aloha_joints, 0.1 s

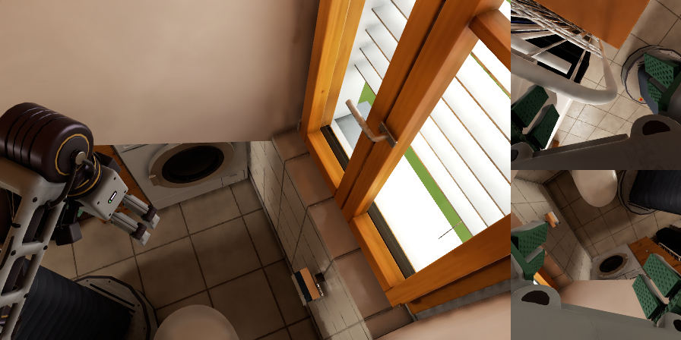R joints 21 144 1 86 144 -115 -2, 321 -489 1576, 0 0 -100, 0 100 0, 112. L joints 77 73 -70 100 88 -98 26, 544 441 1138, 0 0 -100, 0 -100 0, 112. Torso joints 459. Camera 211 -797 2160, 42 20 -88, 40 -92 -2
[1.342, 1.275, -1.215, 1.741, 1.528, -1.715, 0.452, 1.00, 0.370, 2.519, 0.025, 1.496, 2.507, -2.012, -0.026, 1.00, 0.459]

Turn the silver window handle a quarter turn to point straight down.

[1.342, 1.274, -1.215, 1.741, 1.529, -1.716, 0.452, 1.00, 0.368, 2.519, 0.025, 1.495, 2.507, -2.013, -0.026, 1.00, 0.459]
